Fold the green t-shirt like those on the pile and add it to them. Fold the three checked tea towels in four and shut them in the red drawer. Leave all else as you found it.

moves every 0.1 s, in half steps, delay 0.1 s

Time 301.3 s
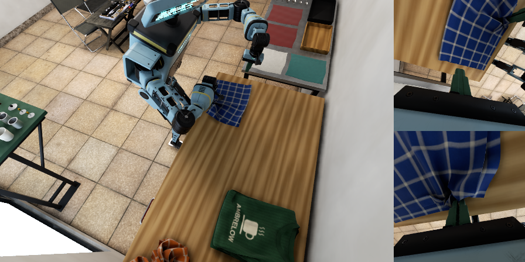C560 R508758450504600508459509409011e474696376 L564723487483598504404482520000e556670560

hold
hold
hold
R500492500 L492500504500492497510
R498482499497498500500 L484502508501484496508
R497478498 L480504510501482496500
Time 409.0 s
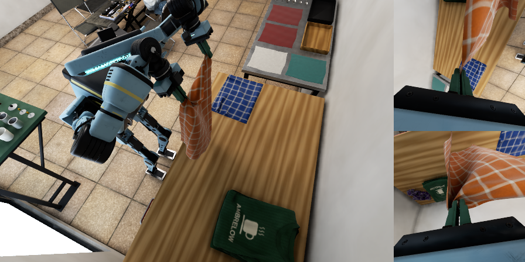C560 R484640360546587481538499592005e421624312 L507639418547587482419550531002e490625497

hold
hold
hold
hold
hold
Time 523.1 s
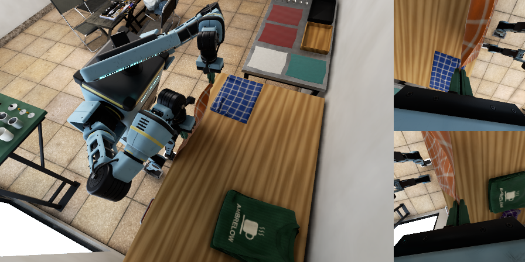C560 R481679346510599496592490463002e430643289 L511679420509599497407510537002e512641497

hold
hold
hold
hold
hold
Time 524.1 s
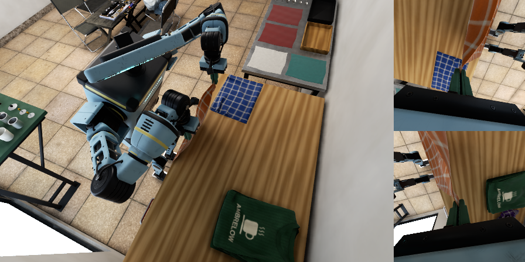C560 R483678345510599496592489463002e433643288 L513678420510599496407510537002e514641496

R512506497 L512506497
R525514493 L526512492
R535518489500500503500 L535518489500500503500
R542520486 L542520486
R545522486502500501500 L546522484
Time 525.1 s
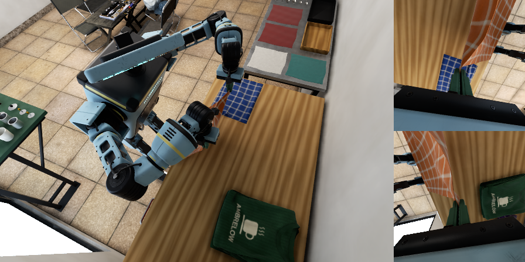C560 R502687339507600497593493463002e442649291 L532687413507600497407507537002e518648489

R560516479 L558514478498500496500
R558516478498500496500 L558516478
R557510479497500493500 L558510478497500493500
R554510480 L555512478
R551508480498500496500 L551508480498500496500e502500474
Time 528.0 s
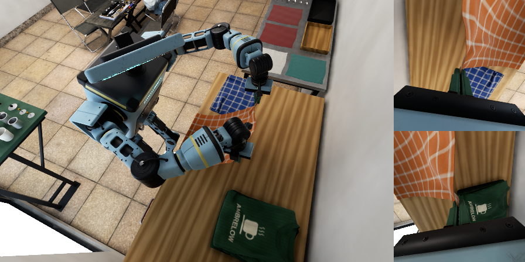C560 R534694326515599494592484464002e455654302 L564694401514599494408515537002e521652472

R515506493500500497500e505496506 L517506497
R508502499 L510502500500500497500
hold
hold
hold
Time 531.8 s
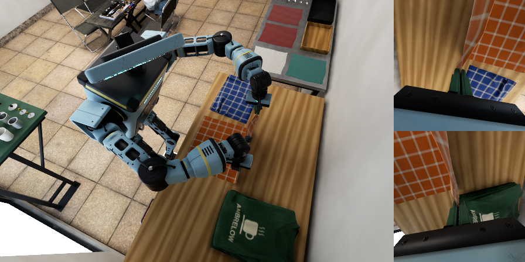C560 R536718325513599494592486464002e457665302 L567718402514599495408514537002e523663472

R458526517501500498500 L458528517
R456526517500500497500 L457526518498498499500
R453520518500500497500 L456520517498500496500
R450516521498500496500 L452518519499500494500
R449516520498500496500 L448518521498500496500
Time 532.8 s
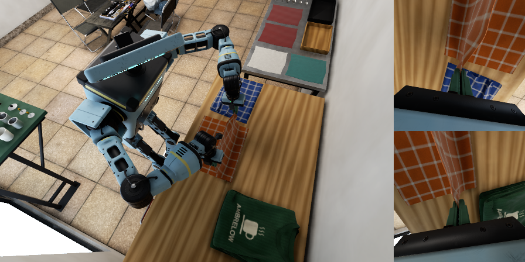C560 R510730335520598492591479464002e443669289 L540731413520598492409521536002e521667492

R452528519 L454528519498500499500
R453528518 L454530519500500497500
R454528519500500500500 L454530519
R456528517500500497500e489508492 L456528517e496508512
R456526517 L456526517500500497500e496508512
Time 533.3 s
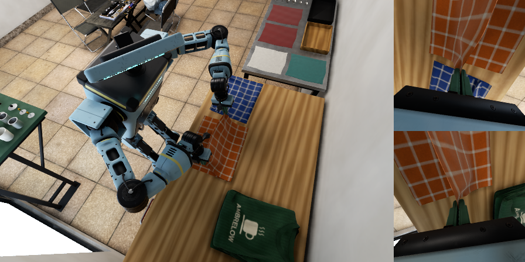C560 R497738341522597492591477464002e438673286 L527739418522597492410523536002e519672498

R454524519498500496500 L454526519498500496500e495512514
R453522518496500495500 L454524519496500495500
R453520518499500494500 L454522519497500493500
R456518517499500494500 L456520517499500494500
R458520517496500495500 L457520516499500494500
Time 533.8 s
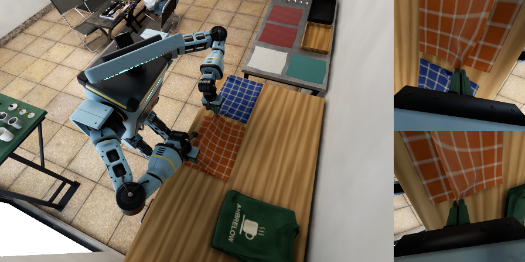C560 R484744346526596490589472465002e435677284 L515745423526596489411528535002e518675502

R461520516496500495500 L459520515497500493500
R465520514499500494500 L465522514499500494500
R469522512499500494500 L471522513499500494500
R477524508 L476524510
R481526506498500499500 L481526509500500497500
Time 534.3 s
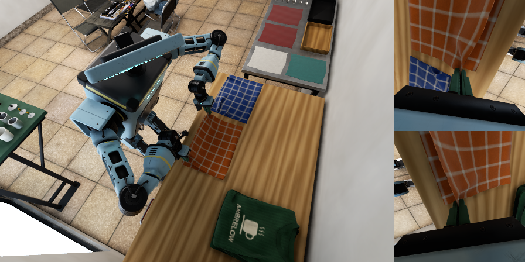C560 R474750350531594488588467465002e434683284 L505751427531594488412533535002e517681503

R485528507498500499500 L484528506
R488530506e502516504 L488530503
R489530505e500514503 L490530503
R490526503e499514502 L492526504
R494516501 L496516502
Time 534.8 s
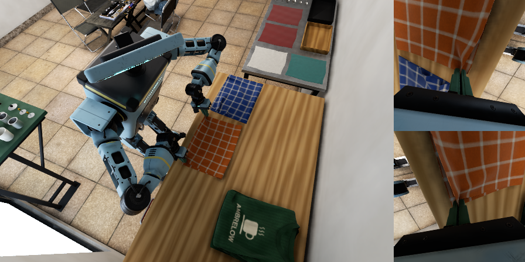C560 R471758351532594487587466465002e435688285 L501759428532594488413534535002e517687502

L499506502
hold
hold
R496500499502500501510 L497498500499500502510
R491498499502500504518 L493498503500500503518
R486498499503500507500 L489498505504500508500
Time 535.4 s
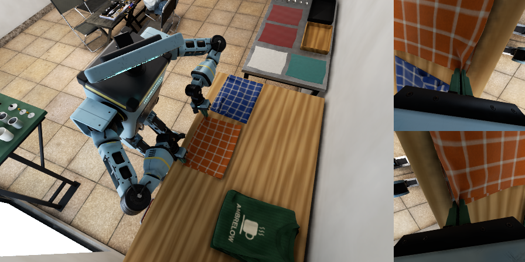C560 R470760351531594488588467465011e434689285 L500760429531594487412534534008e516688502

R482498502505500511516 L484498506505500514516
R482498504507500515500 L483498507505500514500e503488500
R481498506506500516512 L483500507506500516512
R481498506506500516500 L481498506507500517500
R483496507507500517504 L481494509507500517504
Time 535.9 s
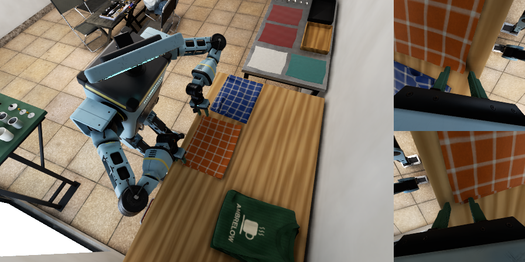C560 R465759352521598492591478464046e433688284 L496760430520598492409522536046e517686502

R483486507506500516500 L481486506506500516500
R484474506505500514500 L484476506505500514500
R493458503505500511500 L490458503505500511500
R504444498503500510500 L503442500504500508500
R521432491503500507500 L521430491503500507500
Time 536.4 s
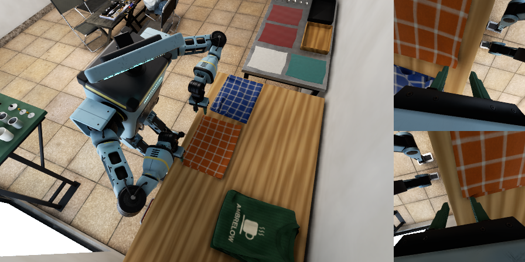C560 R461753353507600497593492463050e433684283 L492754432507600497407507537050e517682503

R541426485501500506500e502446497 L539426484501500506500e503448502
R554422480e506444499 L552422479e503446500
R561426477e504452501 L559424476e503454492
R563432474 L562430476e503462490
R559444476 L558442478
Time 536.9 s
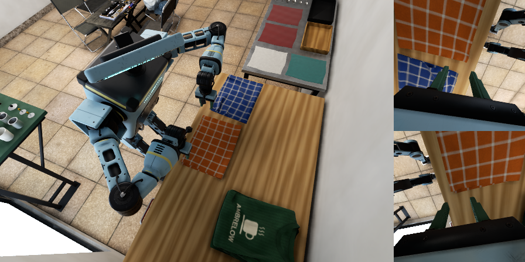C560 R472733349503600499593497463050e433670283 L503733427503600499407504536050e518669503

R537468487 L537468487
hold
L501500498
R500500500
L500500500500500500500
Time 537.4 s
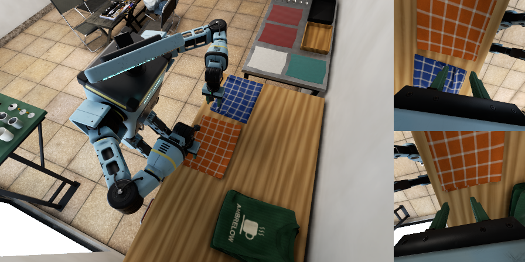C560 R480725346503600499593497463050e435666283 L511726424503600499407503537050e518665501

B504496500
B512490500
B521483501
B529476501
B535471501
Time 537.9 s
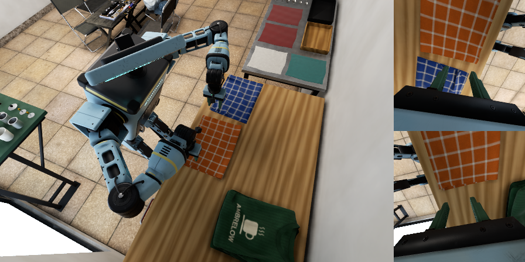C560 R483725341503600498593496463050e438666278 L514725419503600498407504536050e521665496

B538469501
B539468502
B539468502
B536470501
B531474500
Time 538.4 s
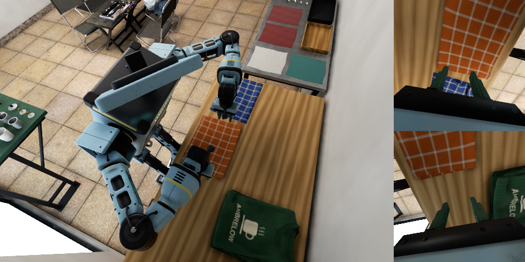C560 R497725317503600499593496464050e452666255 L527726396503600499407503536050e534665473

B525479501
B517486501
B508493500
hold
hold
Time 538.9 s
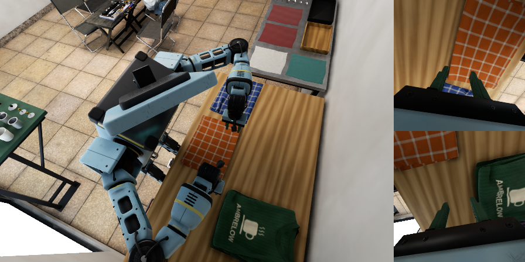C560 R505725303503600499593497464050e459666241 L535726382503600499407503536050e541665459

hold
hold
hold
hold
hold
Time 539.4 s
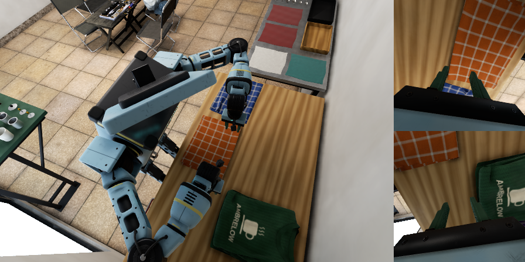C560 R505725304503600499593497464050e459666241 L535726382503600499407503536050e541665460

R502496484501508498500
R503492468504516498500
R503488458505520496500
R504486454505522496500
R509486447505524496500
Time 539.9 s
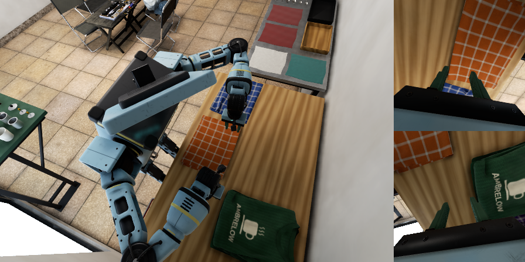C560 R505723298505600501589496455050e454666238 L535726382503600499407503536050e541665460

R509486443505526496503
R510486438505528496500
R510486435505530496500
R511486434506532495500
R511486429506534495500e458498490
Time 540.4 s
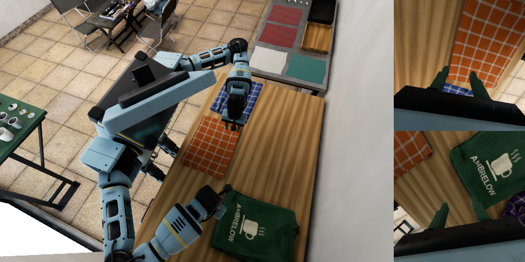C560 R507719282509599504575496433053e441667233 L535726382503600499407503536050e541665460

R514486426506534495500e461494492
R515488425506534495500
R516490423506536495500
R515496427506534495500
R510496455505520496500
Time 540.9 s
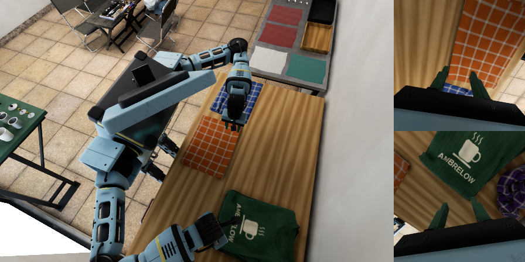C560 R511716261516599507548498412053e431667231 L535726382503600499407503536050e541665460

R502500487501506498500
R500500500
hold
R502500494500502500503
R509500464502516497500
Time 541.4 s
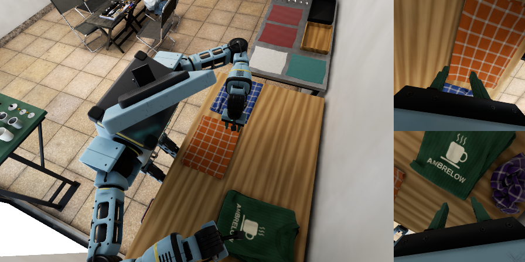C560 R512715255518598507540499408053e429667230 L535726382503600499407503536050e541665460

R517500436502530494500
R519500422501534491500
R520498421500534490500
R520498421499536492500
R521500424499534492503e500496500
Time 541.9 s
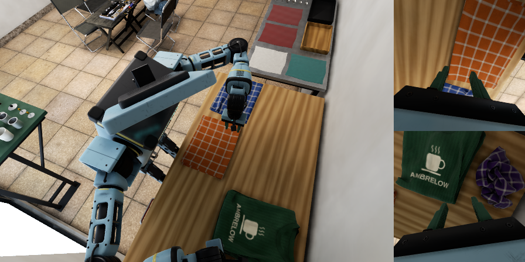C560 R516715239525597503516499401056e426668230 L535726382503600499407503536050e541665460

R521500426499532492500e504494501
R521498429499530492500
R519500432500530493500
R518500437500528493500
R519498442497526493500
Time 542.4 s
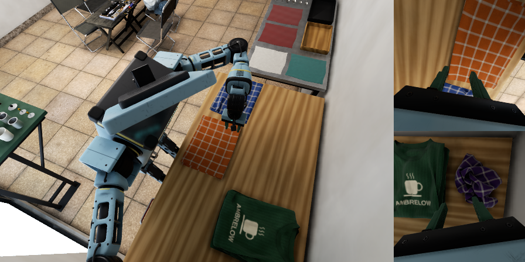C560 R522715219532595494485499401059e428668230 L535726382503600499407504536050e541665460

R516498447497524493500
R514500453499520494500
R514500461501516496500
R508500476500510497500
hold
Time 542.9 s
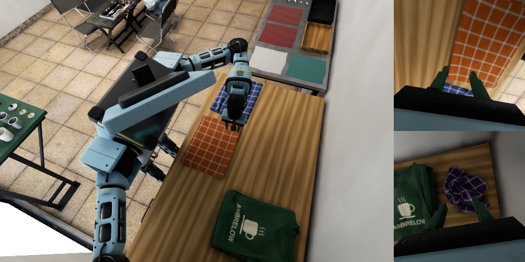C560 R526715205535593487465500406059e433669231 L535726382503600499407503536050e541665460

hold
hold
R494516491500500503503
R490534480501500506505
R486548475503500507500
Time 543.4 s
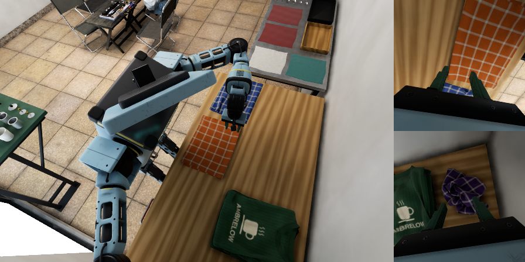C560 R526716203534593486463500407062e433669231 L535726382503600499407503536050e541665460

R484554474503500507500e503510502
R483562476503500507500
R485566479503500507504
R491570486503500507500
R496568492503500507500
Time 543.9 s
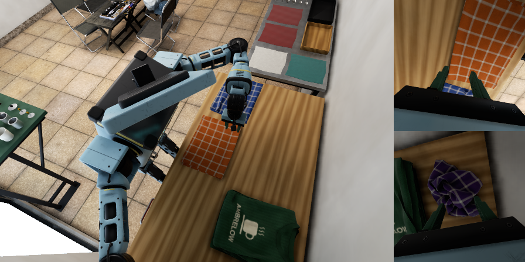C560 R522732196528595489463500407068e435674232 L535726382503600499407503536050e541665460

R500566497
R498562499500500503500
R500554500
R498544499
R500526500e506504502
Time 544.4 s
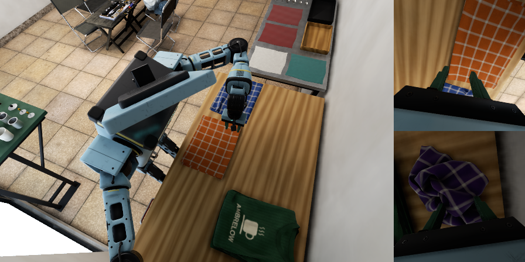C560 R521750195524597490463500407068e440681233 L535726382503600499407503536050e541665460

hold
R500498500500500500500
hold
R500500500500500500490
hold
